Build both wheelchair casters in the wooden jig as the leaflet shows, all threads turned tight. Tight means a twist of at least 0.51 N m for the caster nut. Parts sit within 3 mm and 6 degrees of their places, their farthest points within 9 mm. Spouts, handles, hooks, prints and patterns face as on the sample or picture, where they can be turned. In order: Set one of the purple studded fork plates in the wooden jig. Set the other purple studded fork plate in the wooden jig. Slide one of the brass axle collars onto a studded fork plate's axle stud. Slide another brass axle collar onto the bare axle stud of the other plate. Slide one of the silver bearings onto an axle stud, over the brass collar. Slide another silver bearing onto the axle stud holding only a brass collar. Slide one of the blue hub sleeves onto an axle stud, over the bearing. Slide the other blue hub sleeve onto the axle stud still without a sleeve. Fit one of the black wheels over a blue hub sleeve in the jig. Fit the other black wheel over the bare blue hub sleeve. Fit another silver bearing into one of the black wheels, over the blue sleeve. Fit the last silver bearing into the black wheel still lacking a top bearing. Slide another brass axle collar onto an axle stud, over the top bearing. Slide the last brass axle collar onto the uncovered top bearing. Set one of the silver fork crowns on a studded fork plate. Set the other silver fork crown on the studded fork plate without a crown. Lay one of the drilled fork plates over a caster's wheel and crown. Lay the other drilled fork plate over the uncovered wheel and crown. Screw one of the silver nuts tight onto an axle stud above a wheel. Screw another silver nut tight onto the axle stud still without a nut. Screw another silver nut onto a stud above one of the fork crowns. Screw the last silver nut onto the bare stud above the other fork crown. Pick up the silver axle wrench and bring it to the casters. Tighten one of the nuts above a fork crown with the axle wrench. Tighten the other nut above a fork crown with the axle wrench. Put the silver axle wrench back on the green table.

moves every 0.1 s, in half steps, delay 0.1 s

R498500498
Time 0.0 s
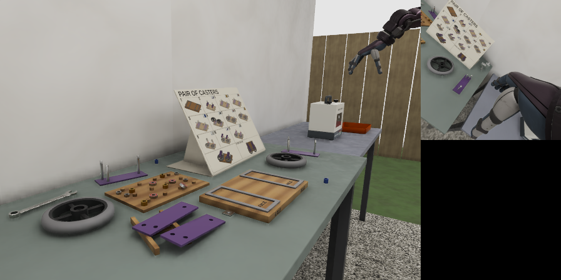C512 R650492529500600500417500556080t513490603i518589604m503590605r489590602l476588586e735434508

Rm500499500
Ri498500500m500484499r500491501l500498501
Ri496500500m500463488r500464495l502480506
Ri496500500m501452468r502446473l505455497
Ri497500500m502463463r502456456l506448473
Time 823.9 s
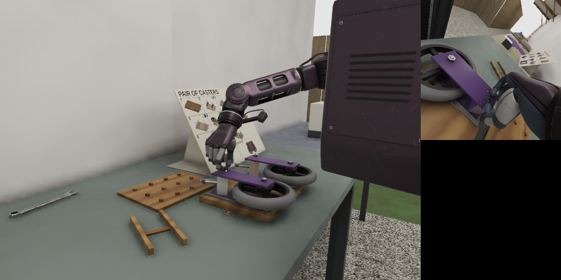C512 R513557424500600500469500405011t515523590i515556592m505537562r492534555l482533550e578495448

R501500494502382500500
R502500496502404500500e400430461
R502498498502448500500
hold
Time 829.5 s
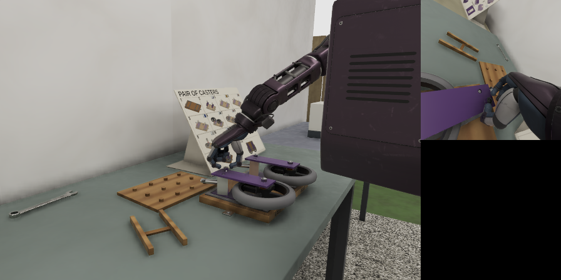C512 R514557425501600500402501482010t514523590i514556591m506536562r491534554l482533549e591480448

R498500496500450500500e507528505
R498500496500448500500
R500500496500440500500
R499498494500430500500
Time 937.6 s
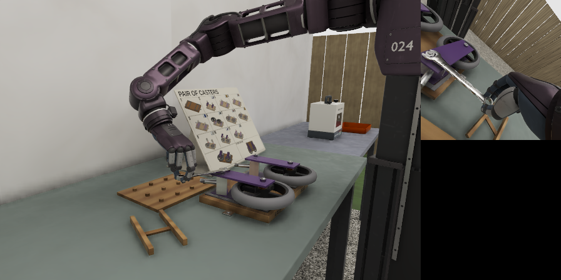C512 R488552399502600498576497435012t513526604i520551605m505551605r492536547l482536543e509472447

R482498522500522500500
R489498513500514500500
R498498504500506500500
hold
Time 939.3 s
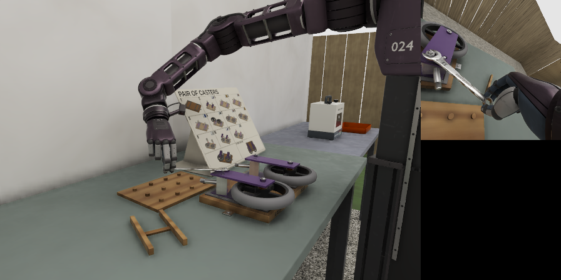C512 R478552415501600497533497406012t513526604i520551605m505551605r492536547l482536543e515470459

R497500512500510500500
R500500502
hold
hold
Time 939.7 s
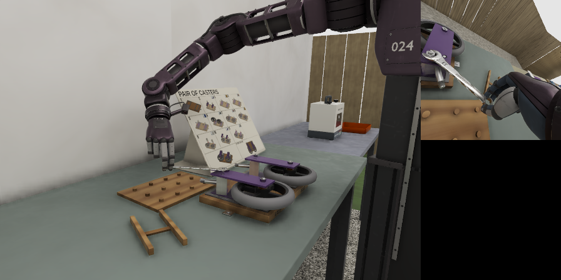C512 R477552418501600497525497403012t513526604i520551606m505551605r492536547l482536543e517469462

R499498506500506500500
R499498512500510500500
hold
hold
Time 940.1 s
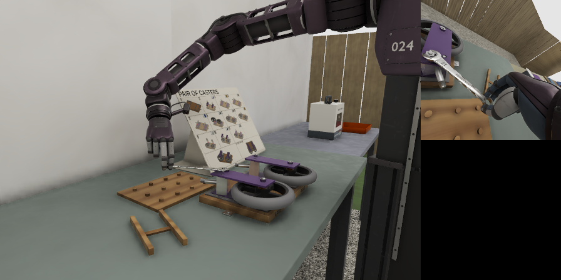C512 R477552420501600497521497402012t513526604i520551606m505551605r492536547l482536543e518469463

R500500500
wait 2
R502498496
R501498494500498500500
R501498494500496500500
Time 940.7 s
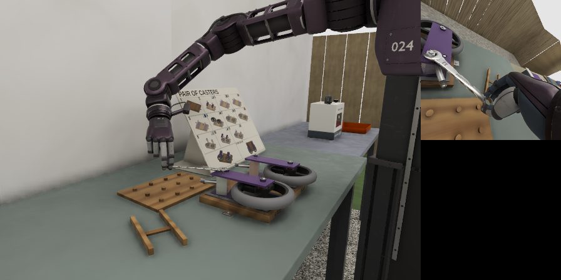C512 R477552420501600497521497402012t513526604i520551606m505551605r492536547l482536543e518469463

R501498492502496502500
R499498492504496502500
R499498492504496502500
R497500494498496498500
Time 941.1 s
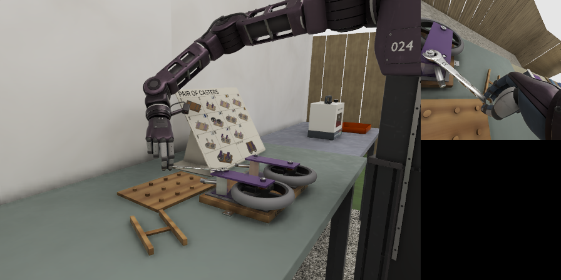C512 R477552419500600498523498403012t513526604i520551605m505551605r492536547l482536543e517469462

R497500494492498497500
R495500494496498498500
R495498494502498502500
hold
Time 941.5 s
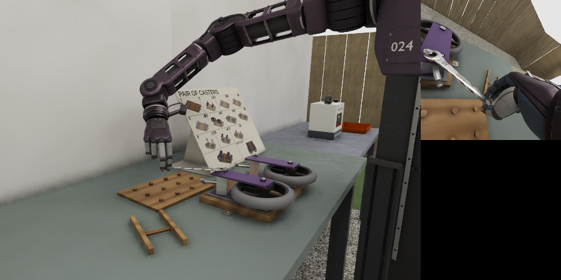C512 R476552418501600495525495403012t513526604i520551605m505551605r492536547l482536543e516470460

hold
hold
R500498500
R498498498
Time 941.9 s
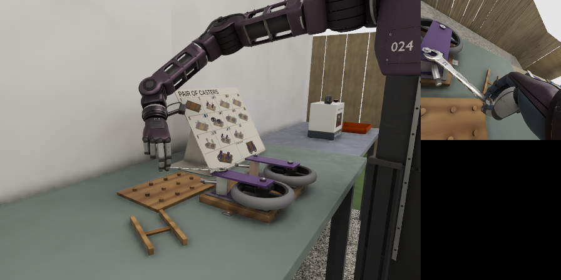C512 R475552418500600497526497403012t513526604i520551605m505551605r492536547l482536543e516470460

R496498496
R495500492
R493500491500498500500
R493498487500496500500
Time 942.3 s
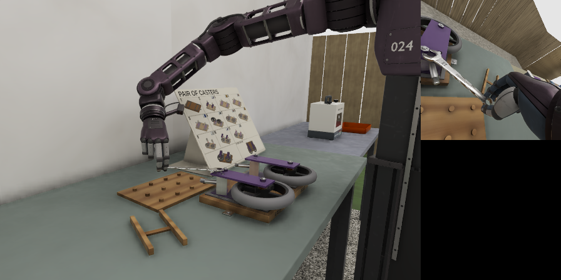C512 R474552417501600497526497403012t513526604i520551605m505551605r492536547l482536543e515470459

R498498476500486500500
R507498465500478500500
R514498455500470500500e481504466
R518498452502466500500e480500462
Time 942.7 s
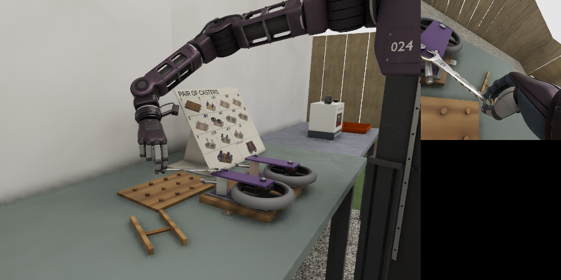C512 R474552412501600497536496407012t512526604i520551605m505552605r492536547l482536543e513472455

R522498450502464500500
R526498452500464500500
R530498453500464500500
R532498455500466500500
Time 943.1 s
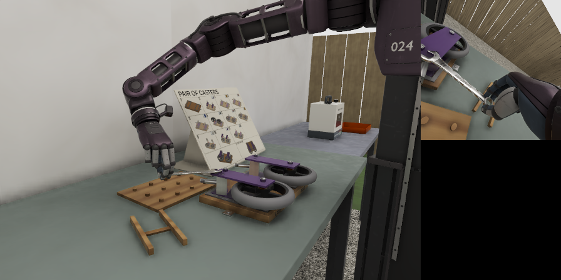C512 R478552402502600498559497419012t512526604i520551605m505552605r492536547l482536543e509472448

R532498459500466500500
R537500461500464500500
R539500462500464500500
R541498464500466500500e492496475
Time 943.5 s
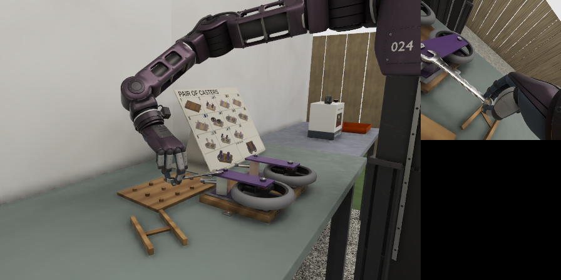C512 R485552393502600498577497437012t512526604i520551605m505552605r492536547l482536543e507473442

R543498468500466500500e492494475
R545498470500466500500e494496478
R548498474500466500500e492498477
R548498476500466500500
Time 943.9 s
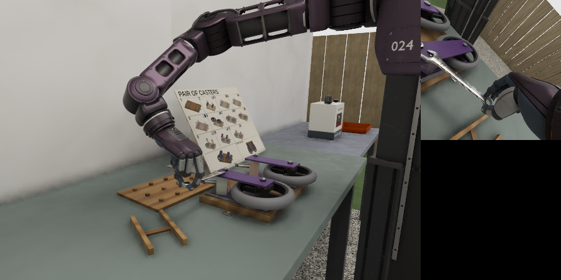C512 R494552387503600499591497458012t512526604i520551605m505552605r492536547l482536543e505473437

R546498480500468498500
R543500486500472498500
R528500496500482500500
R514498505500492500500
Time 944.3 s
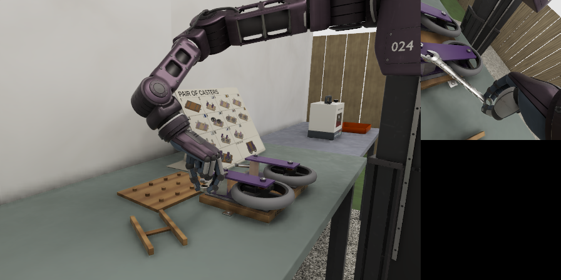C512 R502552383503600499597497478012t512526604i520551605m505552605r492536547l482536543e504472433

R505498510
R505498510
hold
R502498502t502517494
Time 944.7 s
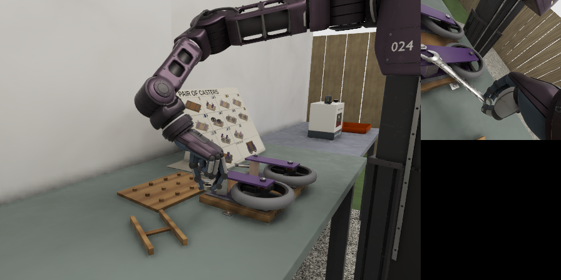C512 R503552385503600499598497480012t512526604i520551605m505552605r492536547l482536543e505472434

hold
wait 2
R502500498
R503498494
R509498491500498502500
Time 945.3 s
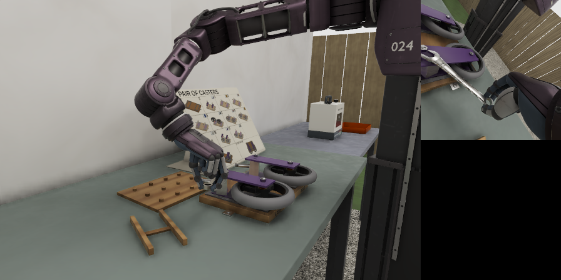C512 R503552385503600499598496480012t513526604i520551605m505552605r492536547l482536543e505472434

R513498489500496502500
R515500489500494500500
R515500493500494500500
R510500501
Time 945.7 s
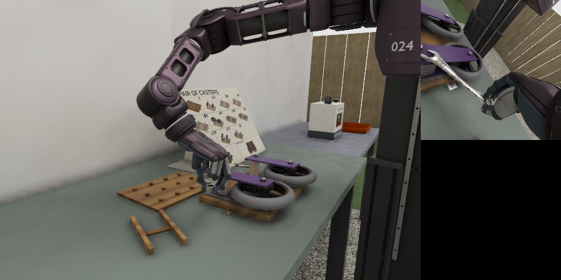C512 R505552383503600499598497483012t513526604i520551605m505552605r492536547l482536543e504472433

R505498508
R501498508
R503498508
R502500504
